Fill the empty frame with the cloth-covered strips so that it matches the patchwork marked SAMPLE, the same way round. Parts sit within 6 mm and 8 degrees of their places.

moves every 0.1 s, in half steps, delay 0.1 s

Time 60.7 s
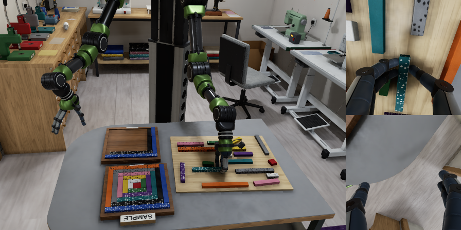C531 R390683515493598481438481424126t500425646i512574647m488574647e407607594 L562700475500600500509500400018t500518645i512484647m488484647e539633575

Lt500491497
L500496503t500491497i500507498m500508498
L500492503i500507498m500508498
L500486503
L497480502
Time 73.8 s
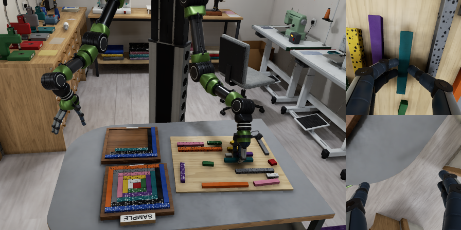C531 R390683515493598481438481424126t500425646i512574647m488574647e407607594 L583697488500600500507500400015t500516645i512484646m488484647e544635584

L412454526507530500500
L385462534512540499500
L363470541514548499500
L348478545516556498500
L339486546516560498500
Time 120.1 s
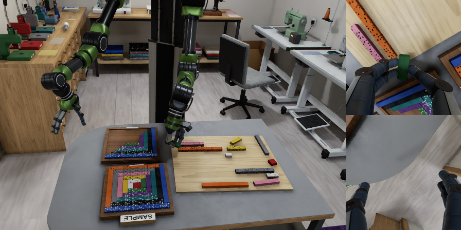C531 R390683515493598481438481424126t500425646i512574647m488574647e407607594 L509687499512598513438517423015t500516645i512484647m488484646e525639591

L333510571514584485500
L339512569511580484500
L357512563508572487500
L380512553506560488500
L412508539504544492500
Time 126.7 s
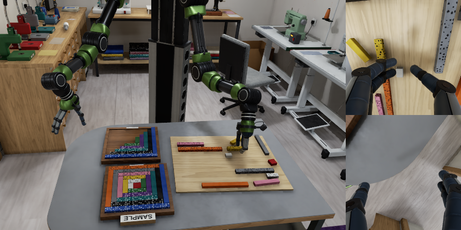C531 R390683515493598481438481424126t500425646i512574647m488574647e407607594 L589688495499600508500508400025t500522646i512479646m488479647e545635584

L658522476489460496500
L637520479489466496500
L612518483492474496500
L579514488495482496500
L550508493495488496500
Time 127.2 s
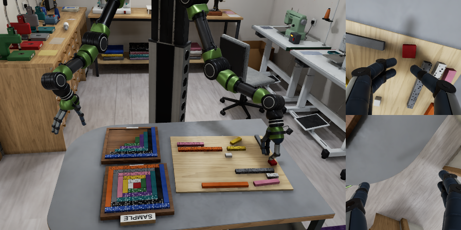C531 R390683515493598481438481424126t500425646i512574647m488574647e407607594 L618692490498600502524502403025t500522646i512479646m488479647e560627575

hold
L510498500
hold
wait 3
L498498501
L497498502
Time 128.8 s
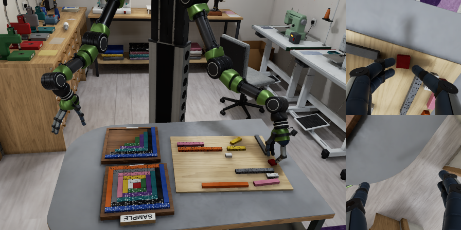C531 R390683515493598481438481424126t500425646i512574647m488574647e407607594 L622694489500600500529500404032t500525646i512476647m488476647e563624573

L500526503
L498524504
L500518503
hold
hold
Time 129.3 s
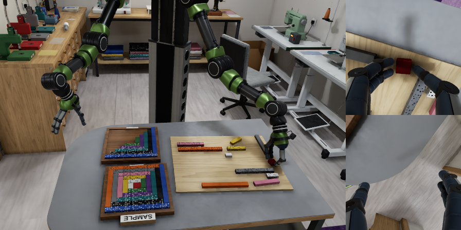C531 R390683515493598481438481424126t500425646i512574647m488574647e407607594 L622699489500600500529500404035t500526646i512474647m488474647e564623572

hold
hold
Lt500495500i500505500m500505500
hold
Lt500495500i500505500m500505500
Lt500495500i500505500m500505500
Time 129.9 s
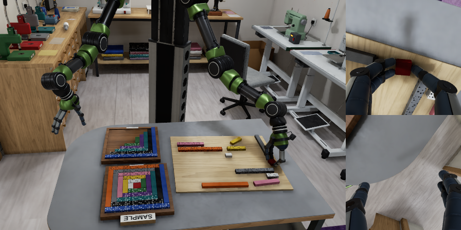C531 R390683515493598481438481424126t500425646i512574647m488574647e407607594 L622700489500600500529500404028t500523646i512478647m488478647e564623572

Lt500498499i500501499m500501499
Lt500495498i500503499m500504499
Lt500492497i500506498m500506498
Lt500491497i500507498m500507498
hold
L498494501m500507498
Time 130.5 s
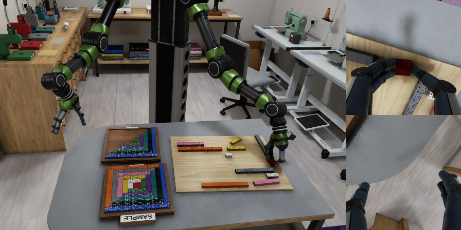C531 R390683515493598481438481424126t500425646i512574647m488574647e407607594 L622700489500600500529500404025t500521645i512479646m488479647e564623572

L498490501
L498484501
L494474505500502500500
L482460506502504499500
L462450509503508500500
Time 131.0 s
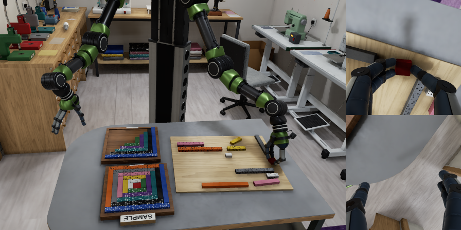C531 R390683515493598481438481424126t500425646i512574647m488574647e407607594 L622697489500600500529500404025t500521645i512479646m488479647e564623572

L434448512504514502500
L403454518506522501500
L371462522507530502500
L347472526508538501500
L333478528508542501500
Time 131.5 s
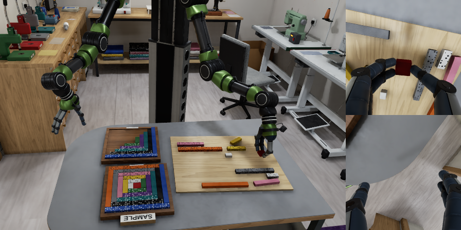C531 R390683515493598481438481424126t500425646i512574647m488574647e407607594 L606689492500600503516503401025t500521645i512479646m488479647e555630578

L325486530508546501500
L322492530508548501500
L319496529510552500500
L317498530510554500500
L317500530510556500500
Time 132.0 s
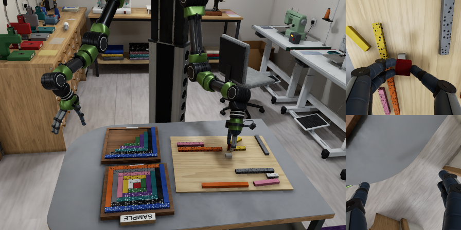C531 R390683515493598481438481424126t500425646i512574647m488574647e407607594 L571687497503600509484509402025t500521645i512479646m488479647e540637588

L317500530510556500500
L317500530509558498500
L317500530509560498500
L317500530508562497500
L316500532508564497500
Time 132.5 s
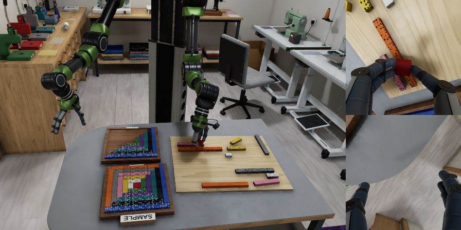C531 R390683515493598481438481424126t500425646i512574647m488574647e407607594 L536687503509599513448516416025t500521645i512479646m488479647e531640595

L315500530508564497500
L315502530506564495500
L315504530506564495500
L317506530506564495500
L317508530505562494500
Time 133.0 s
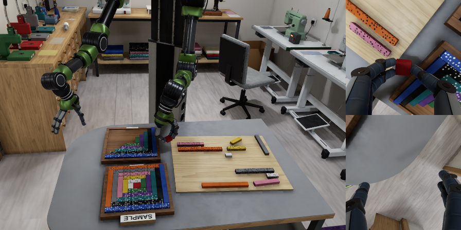C531 R390683515493598481438481424126t500425646i512574647m488574647e407607594 L500687508519598511418522446025t500521645i512479646m488479647e524640596

L322512530504560495500
L335512527504554495500
L357512526502546496500
L387510520500536497500
L419508516502524499500
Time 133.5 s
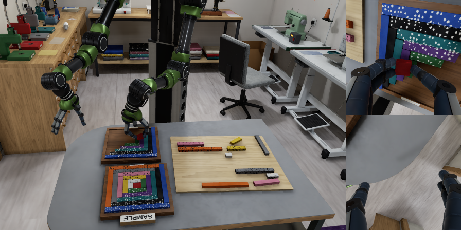C531 R390683515493598481438481424126t500425646i512574647m488574647e407607594 L468690513527596505406527481025t500521645i512479646m488479647e513637589

L450504510500514500500
hold
hold
hold
hold
hold
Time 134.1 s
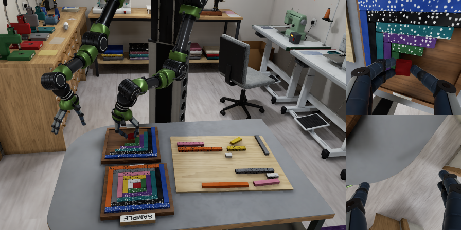C531 R390683515493598481438481424126t500425646i512574647m488574647e407607594 L459691515528596503405528489025t500521645i512479646m488479647e509636587

hold
hold
L503498500
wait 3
L500514503500502500500
L498530504
L498538504
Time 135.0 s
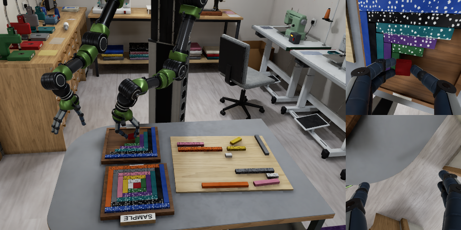C531 R390683515493598481438481424126t500425646i512574647m488574647e407607594 L460691514527596503405528489025t500521645i512479646m488479647e509636587

L501534502
L508520497
L512510493
hold
L508500497
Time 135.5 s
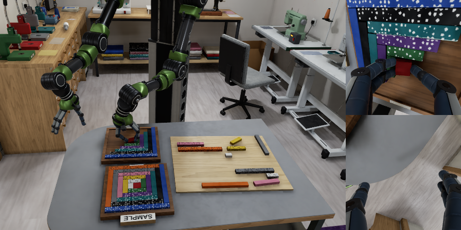C531 R390683515493598481438481424126t500425646i512574647m488574647e407607594 L460697514528596503405528490025t500521645i512479646m488479647e509636587

L501500502
L498500504
hold
hold
hold
Lt500495499i500506499m500506499
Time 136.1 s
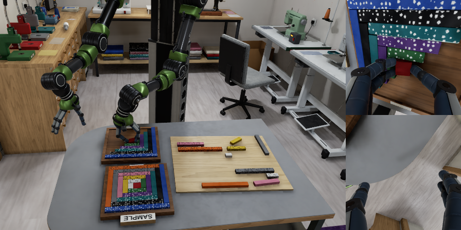C531 R390683515493598481438481424126t500425646i512574647m488574647e407607594 L460697514528596503405528490025t500521645i512479646m488479646e509636587

Lt500498500i500502500m500502500
Lt500501500i500499500m500499500
Lt500502500i500498500m500498500
Lt500503500i500496500m500496500
Lm500497500
hold
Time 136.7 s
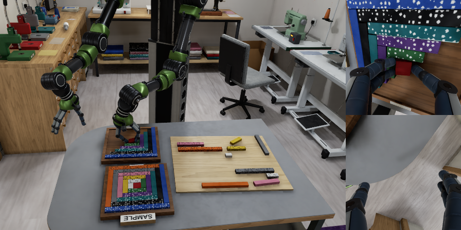C531 R390683515493598481438481424126t500425646i512574647m488574647e407607594 L460697514528596503405528490031t500524645i512476647m488476647e509636587

hold
L501496502
L501490502
L501482502
L510470500500496500500t500501500
L524460499500492503500
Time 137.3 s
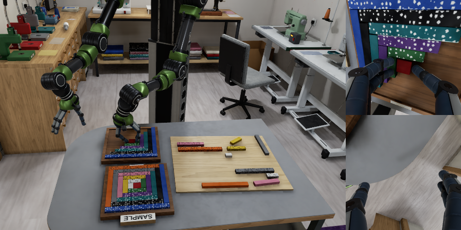C531 R390683515493598481438481424126t500425646i512574647m488574647e407607594 L460696514528596503404528490033t500525645i512475647m488475647e509636587

L549456495500482503500t500501500
L576458490499474506500t500501500
L608464486498460507500
L635472483497450510500
L654480481497440510500
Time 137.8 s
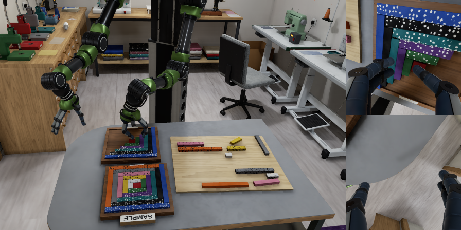C531 R390683515493598481438481424126t500425646i512574647m488574647e407607594 L470688512524597506406525477034t500526646i512475647m488475647e514637589

L666486480494436509500
L670492479494432509500
L673496480493430508500
L673498480493430508500
L674498481492430506500
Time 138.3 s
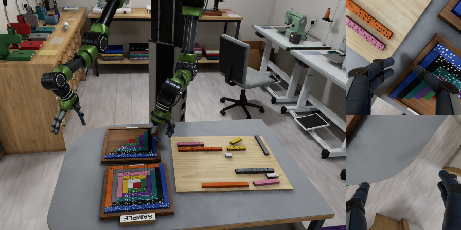C531 R390683515493598481438481424126t500425646i512574647m488574647e407607594 L502686508513599511423517439035t500526646i512475647m488475647e524640597

L674502481489430506500
L674506481488430504500
L674512481488430501500
L673516480488432501500
L670520479488434501500
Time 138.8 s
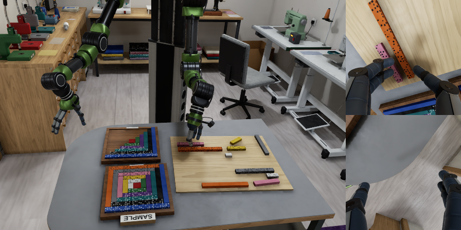C531 R390683515493598481438481424126t500425646i512574647m488574647e407607594 L536687504502600509460509409035t500526646i512475647m488475647e530641600

L661522481488438501500
L644522484489446498500
L620522487490456497500
L588518491493468498500
L558512494496480498500
